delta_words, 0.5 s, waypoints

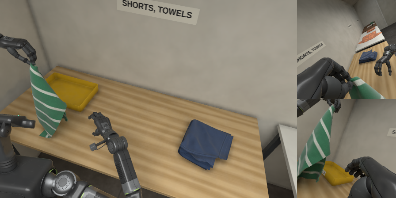R -232 809 625, -57 70 43, -25 -65 71, 70, tips 15 4 125, 21 89 125, 4 89 125, -13 89 122, -27 90 109. L -501 519 746, 44 90 -5, -90 43 -12, 0, tips 20 -45 122, 22 -59 126, 3 -52 124, -13 -50 122, -27 -52 109. Base. Camera 1010, 5 69 72, 100 -8 0

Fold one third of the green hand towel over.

R close 1t501500500i500500500m500500500r500500500l500501500 L right 0t501469481i498525489m501507496r500500500l500500500 B500500500
